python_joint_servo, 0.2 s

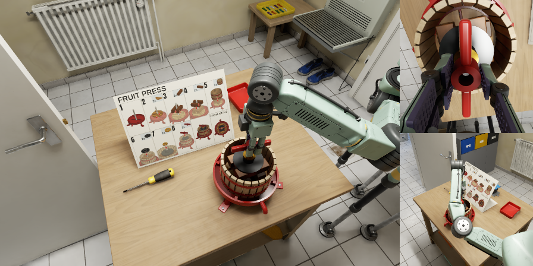R joints -66 109 70 72 -104 -114 -30, 718 256 245, 0 -1 -100, 31 -95 1, 33. Torso joints 588. Base. Camera 795 683 857, 11 -60 -80, -99 -12 -4
arm.servo_j([-1.153, 1.905, 1.222, 1.258, -1.813, -1.991, -0.531])
arm.gripper.move(0.033)
torso.move(0.588)
base.move(0.000, 0.000, 0.000)

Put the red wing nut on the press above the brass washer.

arm.servo_j([-1.154, 1.904, 1.222, 1.261, -1.813, -1.990, -0.532])
arm.gripper.move(0.073)
